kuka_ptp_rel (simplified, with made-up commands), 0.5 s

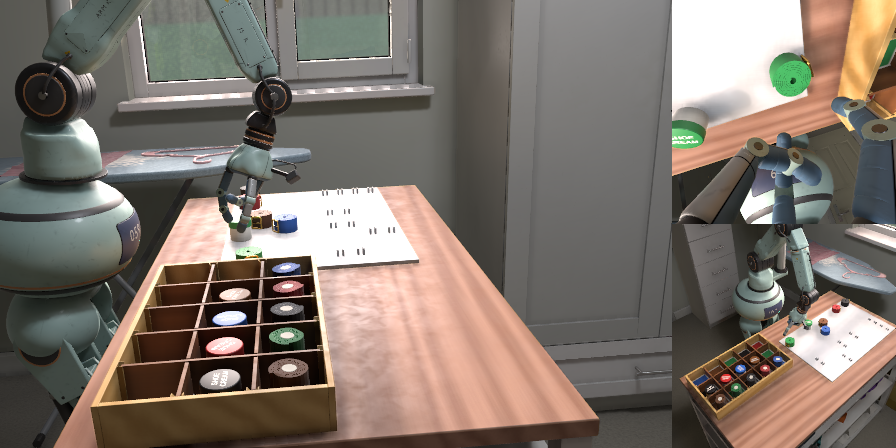R joints 4 32 121 -13 44 141, 317 -66 102, -36 -14 -92, -64 -69 35, 54, tips 0 28 103, 58 33 147, -9 5 147. Torso joints 314. Base. Camera 441 -1333 475, 6 95 -30, 100 -8 -4

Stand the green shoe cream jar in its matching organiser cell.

PTP_REL {A1 -14.80, A2 -0.04, A3 -0.53, A4 9.22, A5 0.37, A6 13.46}
GRIP(54.2)
